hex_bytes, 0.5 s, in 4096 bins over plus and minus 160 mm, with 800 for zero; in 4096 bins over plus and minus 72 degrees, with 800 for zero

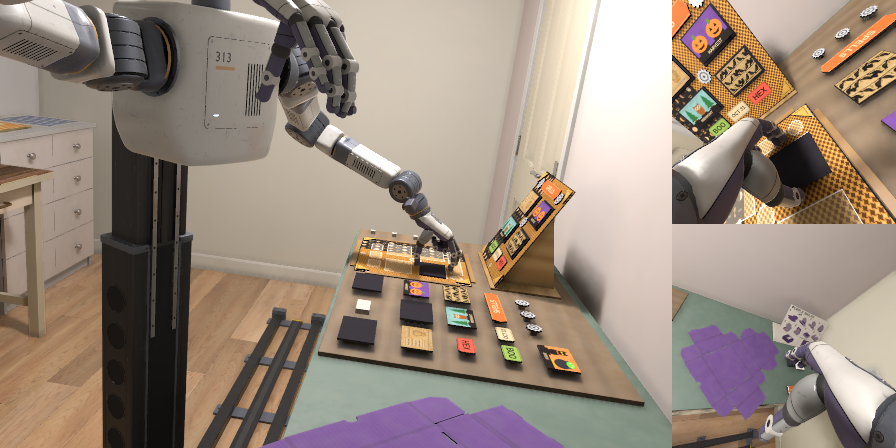R -33 39 669, 0 100 0, 82 0 -57, 96, tips 15 -12 123, 21 106 124, 4 106 125, -13 107 122, -28 104 102. L 316 483 1472, 0 100 0, -99 0 13, 75, tips 15 -2 124, 24 -91 125, 6 -91 125, -10 -41 66, -22 -39 59. Base. Camera 517, 3 26 96, 99 -10 0

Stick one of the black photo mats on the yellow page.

8008008008008008000008008008008008008008008008008008008008008008007DB5FA7FC85580180038B800800800800800800800800800800800800800800800800800800
